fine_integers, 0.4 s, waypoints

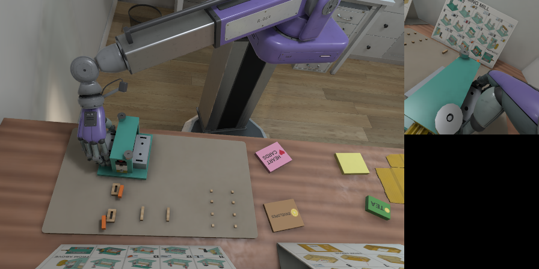R 335 -643 52, 5 24 -97, 97 -25 -1, 93, tips 15 -9 122, 21 101 120, 4 99 123, -13 93 119, -28 93 103. Base. Camera 788 -600 766, -53 27 -81, 23 96 18
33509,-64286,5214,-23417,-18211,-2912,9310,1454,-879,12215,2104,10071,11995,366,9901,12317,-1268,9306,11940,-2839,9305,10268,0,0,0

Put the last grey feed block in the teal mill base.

33508,-64278,5165,-23418,-18209,-2906,9310,1441,-1389,11953,2121,10507,11817,363,10385,12308,-1271,9775,11943,-2852,9676,10145,0,8,0
